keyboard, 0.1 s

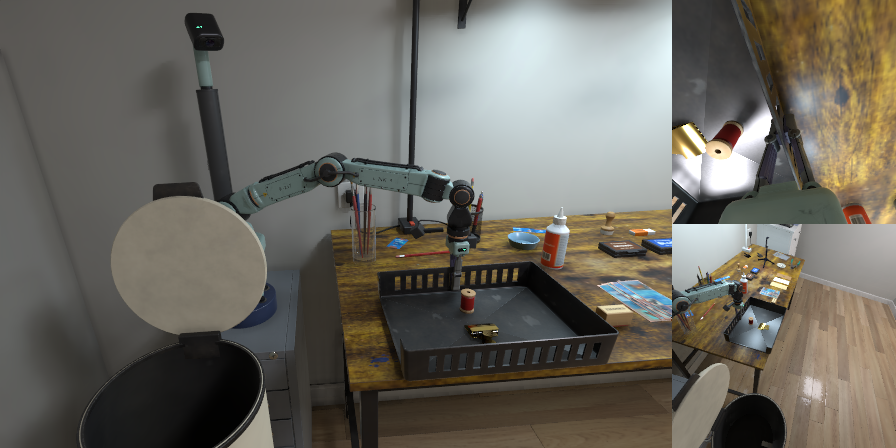R 243 429 728, 1 100 -1, -7 1 100, 3. Camera 458, -2 36 93, 100 4 0

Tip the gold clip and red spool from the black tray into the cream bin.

> x3
